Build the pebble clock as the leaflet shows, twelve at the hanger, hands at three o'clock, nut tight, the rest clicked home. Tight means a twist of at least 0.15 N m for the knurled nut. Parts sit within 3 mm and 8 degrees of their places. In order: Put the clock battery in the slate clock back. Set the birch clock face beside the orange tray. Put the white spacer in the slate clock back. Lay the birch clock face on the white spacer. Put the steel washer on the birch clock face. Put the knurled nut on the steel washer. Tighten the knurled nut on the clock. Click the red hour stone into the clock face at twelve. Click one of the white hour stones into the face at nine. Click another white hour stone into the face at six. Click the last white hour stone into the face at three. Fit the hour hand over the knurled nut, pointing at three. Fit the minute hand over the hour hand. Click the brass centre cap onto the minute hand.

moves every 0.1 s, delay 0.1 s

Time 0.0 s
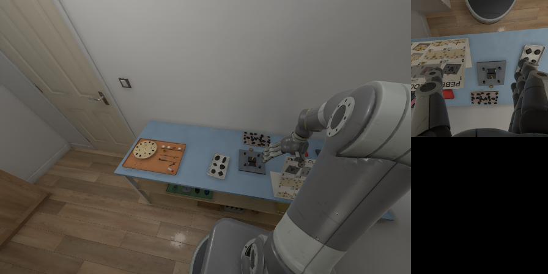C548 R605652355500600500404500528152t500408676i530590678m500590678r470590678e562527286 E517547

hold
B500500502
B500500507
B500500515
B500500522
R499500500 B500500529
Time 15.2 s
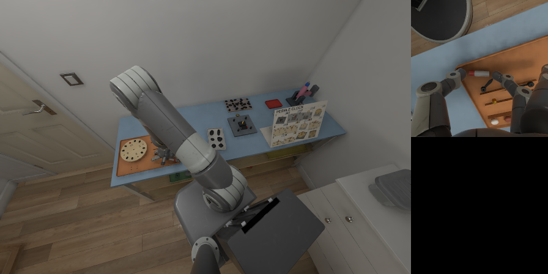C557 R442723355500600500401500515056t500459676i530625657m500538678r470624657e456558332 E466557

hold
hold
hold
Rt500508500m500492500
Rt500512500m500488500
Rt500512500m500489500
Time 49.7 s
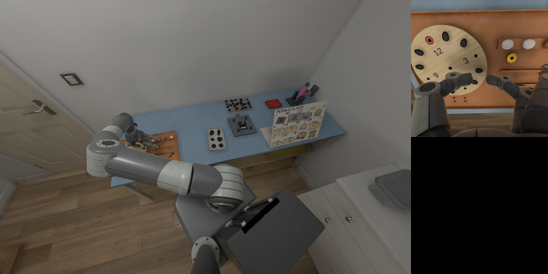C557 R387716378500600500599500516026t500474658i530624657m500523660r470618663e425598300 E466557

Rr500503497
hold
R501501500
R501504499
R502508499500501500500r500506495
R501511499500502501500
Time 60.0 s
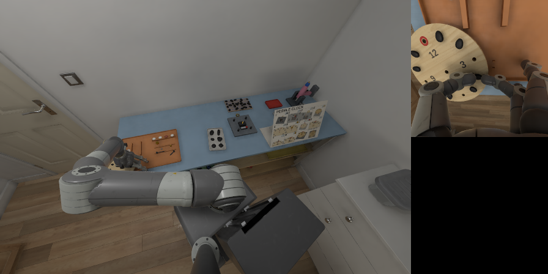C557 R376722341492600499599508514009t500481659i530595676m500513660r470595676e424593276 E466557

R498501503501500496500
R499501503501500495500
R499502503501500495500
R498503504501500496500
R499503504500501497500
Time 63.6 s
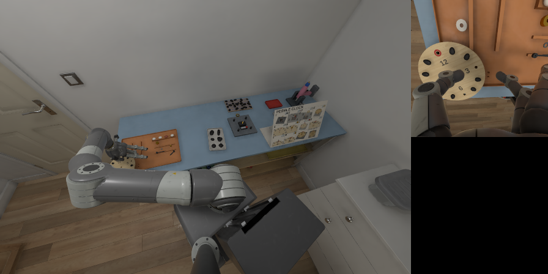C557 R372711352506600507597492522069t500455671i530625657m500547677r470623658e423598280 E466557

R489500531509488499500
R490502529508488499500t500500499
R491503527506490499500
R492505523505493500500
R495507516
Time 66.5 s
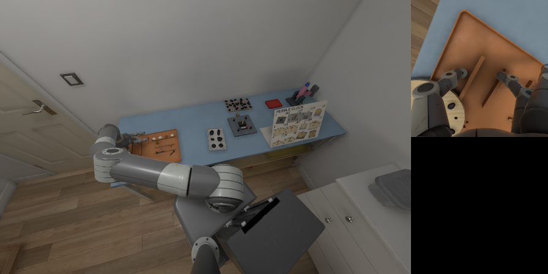C557 R363723382495597524576488564076t500449676i530625657m500548678r470623659e423609299 E466557

R497501508
R496501508
R496501508
R496501509t500500499
R496501508
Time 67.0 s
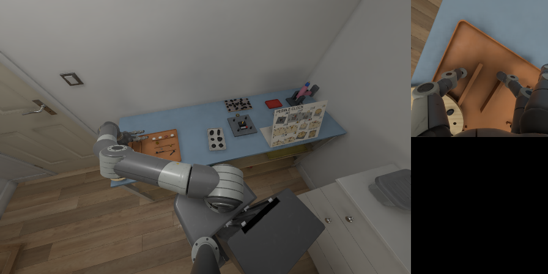C557 R361723385495597523576489564076t500449676i530625657m500548678r470623659e424612303 E466557

R497501506
R498501504
hold
R500499500
R500496500
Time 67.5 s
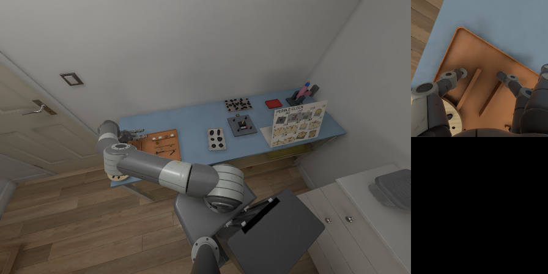C557 R359723388495597524576488564076t500449675i530625657m500548678r470623659e425615307 E466557

R499493500t500500501
R500490500
R501491500
hold
hold
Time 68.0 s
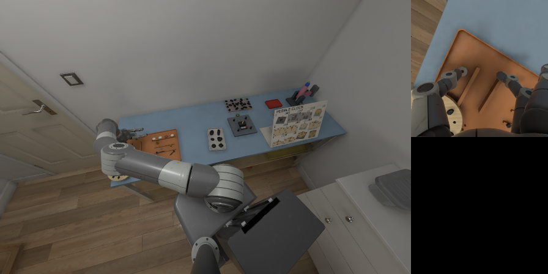C557 R360719388495597524576488564076t500449676i530625657m500548678r470623659e424612306 E466557

hold
R497496497499491501500t500506494m500493493r500502498e499495499
R495493495499482502500t500511488m500488485e500485500
R494494496498477502500t500512484m500487484
R496497497498474502500t500511487m500489490
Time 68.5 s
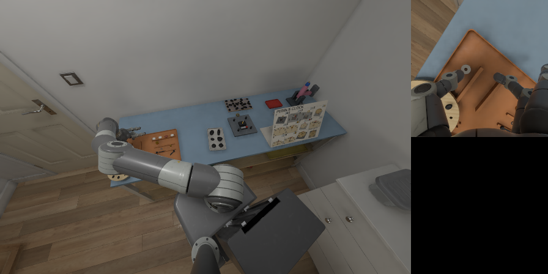C557 R358717387489597521563490577057t500457669i530625657m500538667r470622659e424608305 E466557

R496498497498473502500t500508492m500490496
R496499496497473502500t500505496m500498499
R495499497497473502500t500503498m500496499
R495499498497473501500t500503500
R495500497496473500500t500494506m500496499
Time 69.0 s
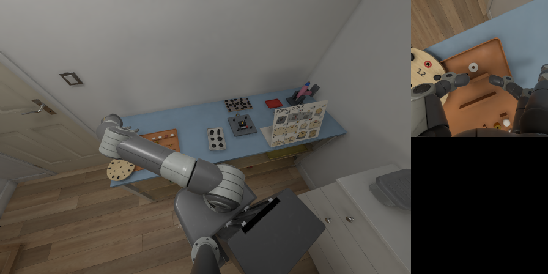C557 R355716384478597508516495599036t500468656i530625657m500528660r470622659e428600315 E466557

R494502496496474501500t500504500i500495504m500489496r500499500
R495505497497482501500t500503499i500499500m500497499r500502498
R496507497498490500500t500509496i500495504m500493497r500500499
R498506498499495500500t500502500i500503497m500505502r500505496
hold
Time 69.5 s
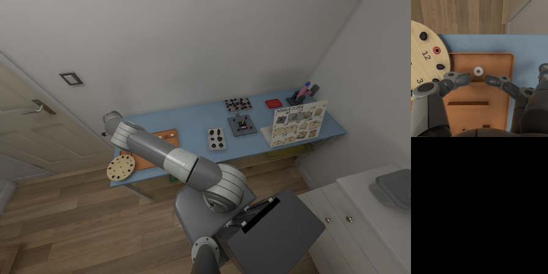C557 R352719382478597495480500598024t500473657i530621660m500520657r470618663e432605325 E466557

Ri500504497r500505496
Rm500503501r500505496
Rr500503497
R500505499
R500510499r500502498
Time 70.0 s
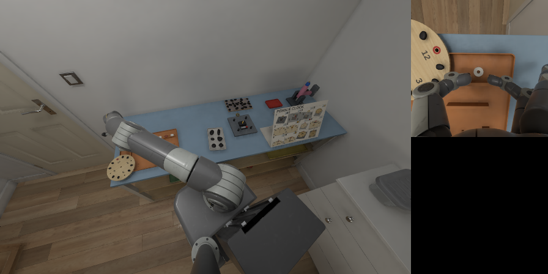C557 R352719382477597495480500598031t500472658i530625656m500526660r470623659e432606326 E466557

R500514500
R500514500
R500512500
R501510500
R501508500
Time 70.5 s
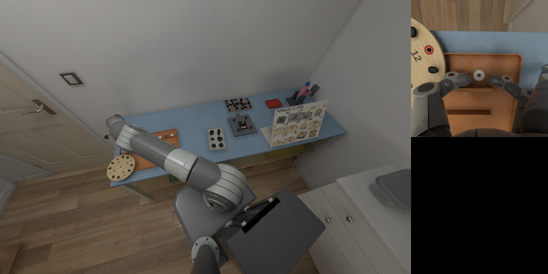C557 R352726382478597495480500598031t500472658i530625657m500526660r470622659e432612327 E466557

R500506500
R500503500
hold
hold
R500500500t500505500m500496500r500502498
Rm500495500
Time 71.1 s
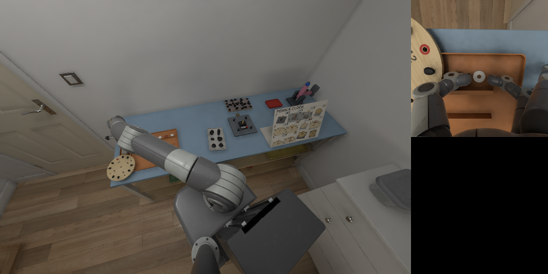C557 R352728382477597495480500598031t500472658i530625657m500526660r470622659e432614327 E466557

Rt500505500m500495500
Rt500503500m500495500
Rt500503500m500495500
Rt500503500m500495500
Rt500500499m500499500
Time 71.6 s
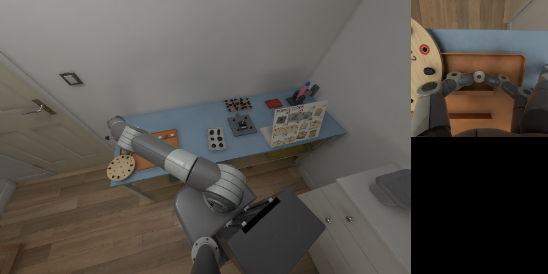C557 R352728382477597495480500598019t500477658i530625657m500519660r470622660e432614327 E466557

Ri500498502m500497498r500502498
Rt500501498i500493506m500496497r500498501
Rt500503499m500495498r500496503
Ri500493506m500496499r500495504
R500500499i500493506r500496503
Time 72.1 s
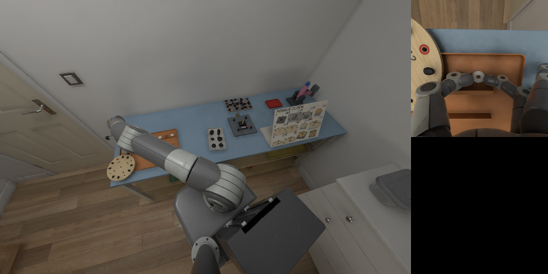C557 R352728382477597496480500598018t500476658i530620661m500518660r470619662e432614327 E466557

R500499499
R500497499i500498502r500498502
R501496499
R501493500
R500490500
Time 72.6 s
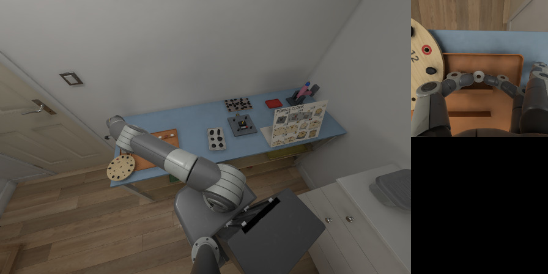C557 R352727382477597496480500598018t500477658i530613667m500518660r470614666e432612327 E466557

R500488500
R500488500
R500490500500500499500e499494495
R500492500e498497495
hold
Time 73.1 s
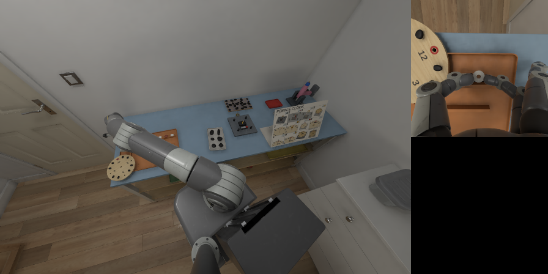C557 R352722382478597495480500598018t500477658i530612667m500518660r470614666e432608326 E466557

hold
hold
R500499500
hold
hold
R509494503
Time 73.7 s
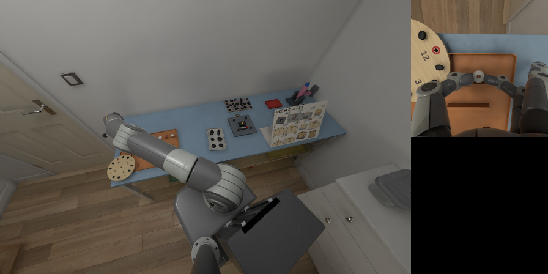C557 R352721382478597495480500598018t500477658i530612667m500518660r470614666e432608325 E466557

R520487505
R530481507
R538479508
R543477510
R546476511
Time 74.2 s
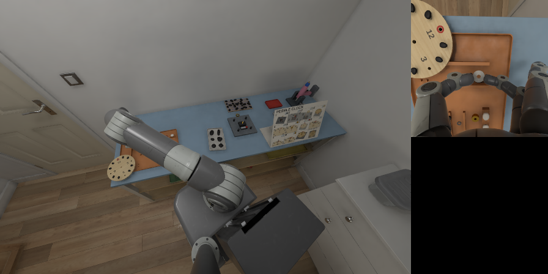C557 R367712385477597496480500598018t500477658i530612667m500518660r470614666e434592325 E466557

R548477512
R548480512e519467506
R550484512e519472507
R551488512e520475509
R552492513e521479512
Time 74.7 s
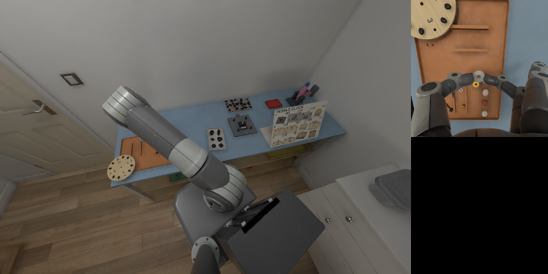C557 R391702391477597496480499598018t500477658i530612667m500518660r470614666e445571329 E466557

R552496514500500500500e522483514
R552499513e522486514
R552499512
R552500512
R552500513
